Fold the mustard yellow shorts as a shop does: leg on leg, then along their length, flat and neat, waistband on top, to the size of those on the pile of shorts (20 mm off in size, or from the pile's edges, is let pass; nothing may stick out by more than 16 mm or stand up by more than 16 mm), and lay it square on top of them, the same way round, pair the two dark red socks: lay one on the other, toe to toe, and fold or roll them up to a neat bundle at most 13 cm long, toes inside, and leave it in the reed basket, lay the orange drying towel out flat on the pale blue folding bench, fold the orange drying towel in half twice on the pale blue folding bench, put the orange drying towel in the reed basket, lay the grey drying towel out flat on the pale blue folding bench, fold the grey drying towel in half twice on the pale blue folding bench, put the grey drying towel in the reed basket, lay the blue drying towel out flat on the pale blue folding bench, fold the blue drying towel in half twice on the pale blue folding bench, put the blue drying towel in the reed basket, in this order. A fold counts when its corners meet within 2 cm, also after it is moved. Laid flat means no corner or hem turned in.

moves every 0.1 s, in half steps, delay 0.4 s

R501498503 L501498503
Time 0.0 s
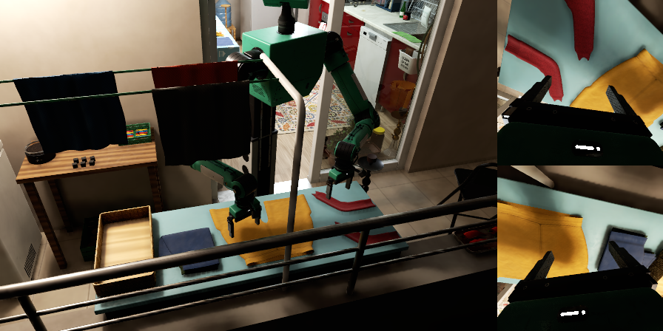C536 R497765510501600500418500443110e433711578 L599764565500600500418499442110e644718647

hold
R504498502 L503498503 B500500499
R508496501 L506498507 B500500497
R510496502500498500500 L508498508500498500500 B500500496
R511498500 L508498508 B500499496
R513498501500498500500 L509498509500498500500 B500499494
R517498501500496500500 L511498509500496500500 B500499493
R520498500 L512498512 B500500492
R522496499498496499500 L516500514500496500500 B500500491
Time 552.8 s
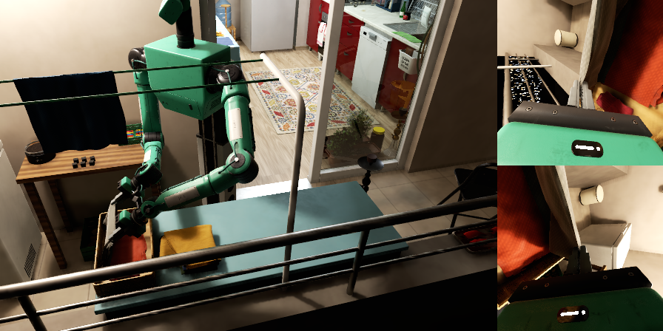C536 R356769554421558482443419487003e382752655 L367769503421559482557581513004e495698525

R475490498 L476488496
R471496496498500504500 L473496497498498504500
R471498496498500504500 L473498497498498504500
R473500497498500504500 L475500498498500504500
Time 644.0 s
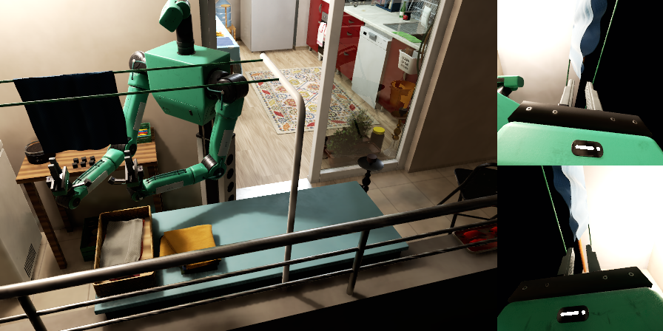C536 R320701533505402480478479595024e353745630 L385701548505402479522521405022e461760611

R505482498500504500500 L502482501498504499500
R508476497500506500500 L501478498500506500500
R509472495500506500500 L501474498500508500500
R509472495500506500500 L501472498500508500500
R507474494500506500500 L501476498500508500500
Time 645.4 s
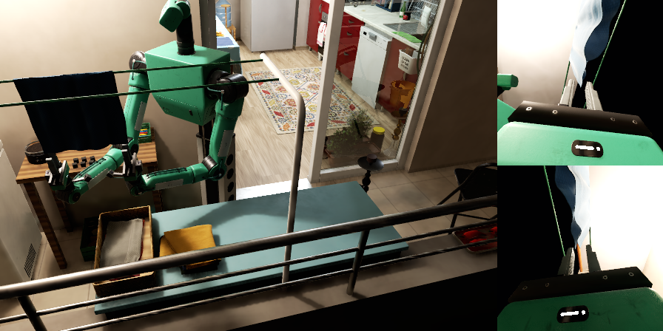C536 R322693531503402479485479597024e356745629 L385693547503402480514521403022e461760609

R502494501 L502494501
R502492501 L502492501499502502500
R504488502 L502488501
R503486503 L502486501500504500500
R503484503 L502484501
R503484503 L504484502500502500500
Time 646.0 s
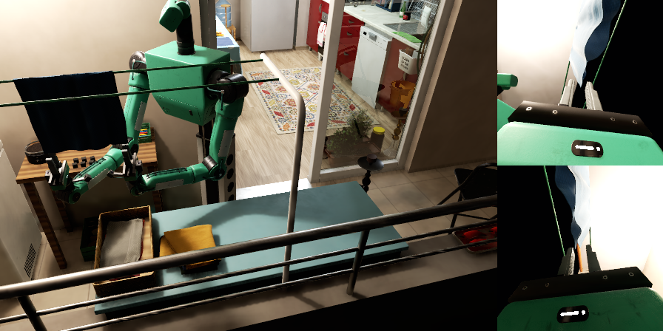C536 R322693531503402479485479597024e356744629 L385692547502402479513521403022e461760609

R502484501 L504484502
R502484501 L502486501e499498488
R501484503 L502486501
R503484503 L502484501
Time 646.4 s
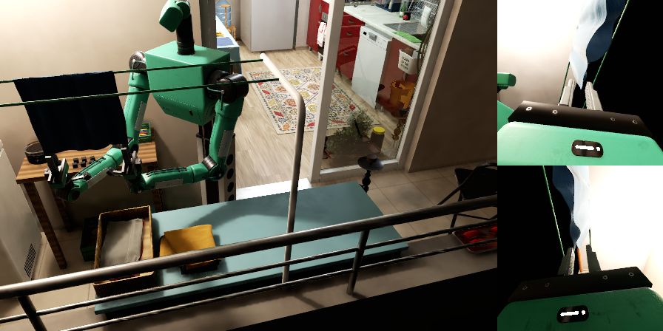C536 R322690531503402479485479597024e356745629 L385690547502402480511521403022e461760608

R503484503 L501484503
R504484502 L503484503
R502484501500498500500 L504484502
R501484503 L504486502500498500500
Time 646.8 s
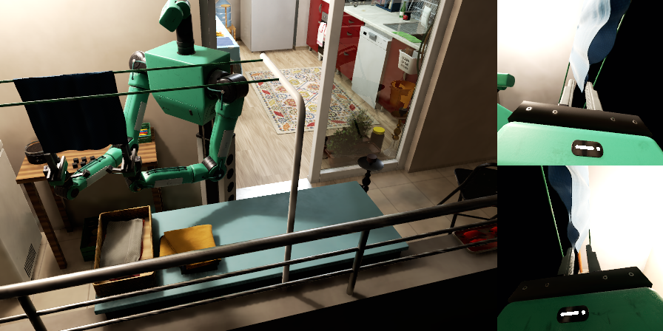C536 R322687531503402479485479597024e356744629 L385687546502402479511521403022e461760607

R501484503499498502500 L505486502500496500500
R503486503 L505486504500496500500
R503488503500498500500 L505488504
R502492501 L505492502499498502500
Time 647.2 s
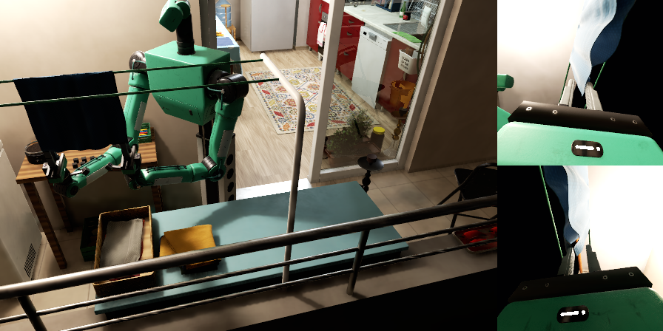C536 R322684531503402479484479597024e356744629 L385684547502402480511521403022e461760607

R502494501
hold
hold
hold
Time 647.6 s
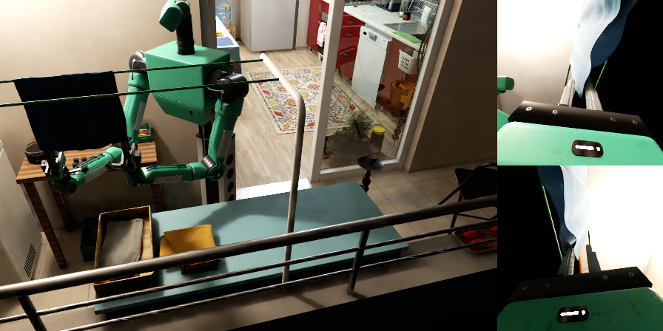C536 R322681531504402479483479596024e355744629 L386681547503402480513521403022e460759608

hold
hold
L503498503
hold
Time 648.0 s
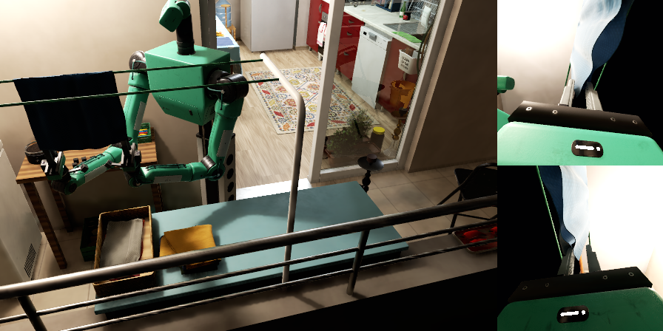C536 R322681531504402479483479596024e355744629 L386681547504402480514520403022e460759608

hold
L501500503
hold
hold
hold
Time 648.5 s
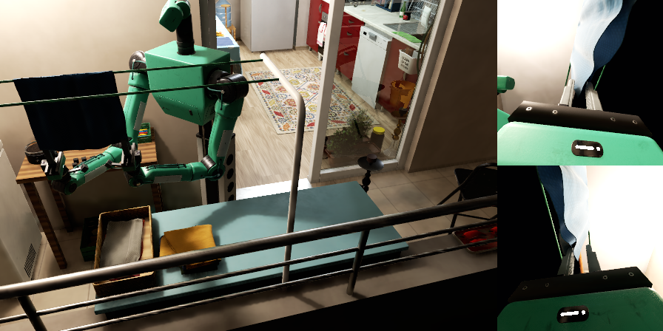C536 R322681531504402479483479596024e355744629 L386681547504402480514520403022e460759608

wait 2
R501498507504498502500 L502498505503502499500
R501498512508498501500 L500498511504506500500
R499496517510496502500 L498496519506508501500e506502505
R497496521510496502497 L499496522506508501500e510502502
